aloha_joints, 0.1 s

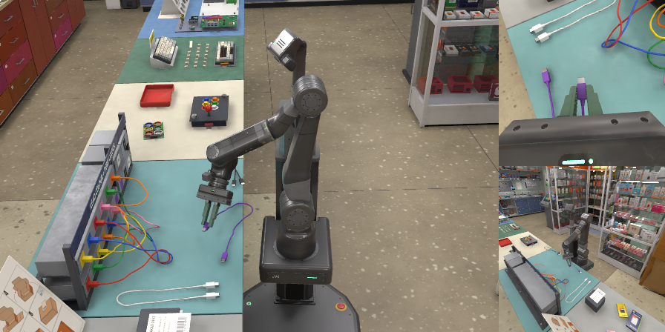R joints 86 2 114 49 55 -93, 177 -297 73, 64 -23 -74, -33 -94 0, 15. Torso joints 315. Base. Camera 1596 -13 1228, -83 -8 -54, -8 100 -3
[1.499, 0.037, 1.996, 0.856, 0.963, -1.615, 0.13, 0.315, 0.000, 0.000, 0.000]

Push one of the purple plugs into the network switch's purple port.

[1.570, -0.028, 1.930, 0.790, 1.009, -1.450, 0.00, 0.315, 0.000, 0.000, -0.001]
